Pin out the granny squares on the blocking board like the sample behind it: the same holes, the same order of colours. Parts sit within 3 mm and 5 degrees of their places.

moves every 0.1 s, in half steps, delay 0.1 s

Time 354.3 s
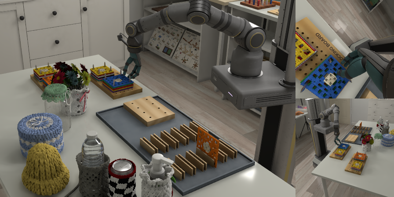C527 R479693686448579467566561543020t513523604i517555606m503556605e550610652

R512480507
R526456511e519470491
R540428483500496500500
R550414441502490501500
R559424390509470504500
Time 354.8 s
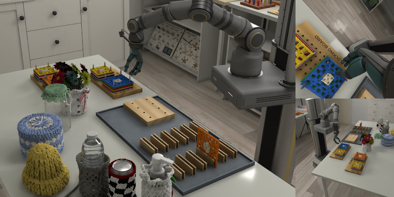C527 R481687686448579467566561543020t513523604i517555606m503556605e553606651

R563444360517450505500
R562466348525428509500
R556478350530414511500
R551484358533406514500
R549484362535406515500
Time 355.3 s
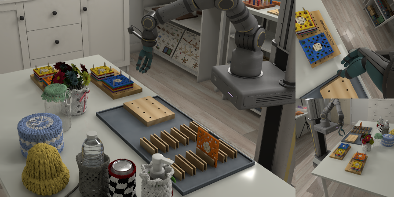C527 R494676659458581459541557571020t513523604i517555606m503556605e574591638

R548484364537408516500
R548484364539408517500
R548486364539410517500e585498469
R549486362539410517500e582504468
R551486363540412518500e576510470
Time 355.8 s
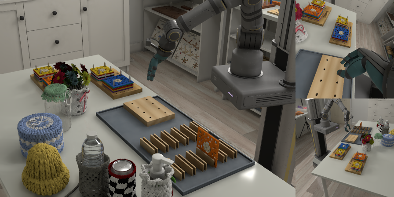C527 R505672629477589461476534591020t513523604i517555606m503556605e594586632

R553486364541412516500e572510475
R556488365541410516500
R557488368539408515500
R561488370537406516500
R562488372533404514500
